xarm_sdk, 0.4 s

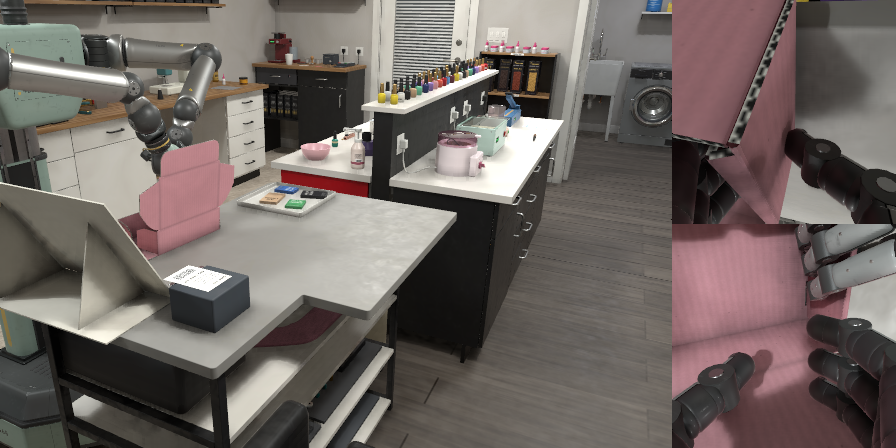R 595 17 121, 13 36 -92, 5 93 37, 33, tips 0 -28 145, 23 23 147, 0 23 146, -23 23 146. L 567 106 36, 47 -26 -84, 21 96 -18, 3, tips 0 8 142, 23 -13 145, 0 -13 146, -23 -13 147. Base. Camera 1583 -1079 588, -41 84 -36, 90 44 1
right.set_servo_cartesian([594.5, 17.0, 121.4, 158.1, 5.9, 174.8])
right.set_gripper_position(225)
right.move_thumb(0.0, -28.0, 144.7)
right.move_index(23.0, 22.9, 146.8)
right.move_middle(0.0, 23.1, 146.4)
right.move_ring(-23.0, 22.9, 146.3)
left.set_servo_cartesian([567.1, 105.8, 35.8, -167.8, 30.5, 174.0])
left.set_gripper_position(22)
left.move_thumb(0.0, 8.1, 141.8)
left.move_index(23.0, -13.4, 145.0)
left.move_middle(0.0, -12.9, 146.5)
left.move_ring(-23.0, -12.7, 146.7)
base.move(0.0, 0.0, 0.0)

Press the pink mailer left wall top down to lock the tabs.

right.set_servo_cartesian([602.9, 66.0, 111.7, 158.1, 5.9, 174.8])
right.set_gripper_position(139)
right.move_thumb(0.0, -21.5, 144.7)
right.move_index(23.0, 15.5, 146.7)
right.move_middle(0.0, 15.4, 146.4)
right.move_ring(-23.0, 16.3, 146.3)
left.set_servo_cartesian([566.0, 106.5, 30.6, -167.9, 30.4, 174.0])
left.set_gripper_position(1)
left.move_thumb(0.0, -3.2, 137.5)
left.move_index(23.0, -5.7, 142.1)
left.move_middle(0.0, -2.3, 142.9)
left.move_ring(-23.0, 1.1, 139.9)
